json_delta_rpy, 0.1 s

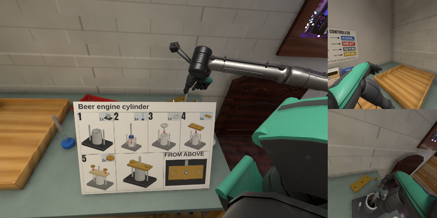R 429 -505 203, 31 0 -95, 15 -99 4, 31, tips 15 24 124, 23 70 125, 6 70 125, -10 40 66, -21 39 59. L 485 249 204, 61 -41 -67, -78 -48 -41, 96, tips 15 12 123, 21 -106 124, 4 -106 125, -13 -107 122, -28 -104 102. Base. Head -41 37. Camera 107 -57 554, 54 -53 -66, -65 -75 6

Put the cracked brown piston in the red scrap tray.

{"right": {"position": {"x": 1.9, "y": 0.4, "z": -6.7}, "grip": 0.25, "middle": {"middle_x": 0.5, "middle_y": -1.0, "middle_z": -0.1}, "ring": {"ring_x": 0.6, "ring_y": 1.0, "ring_z": -0.9}}}
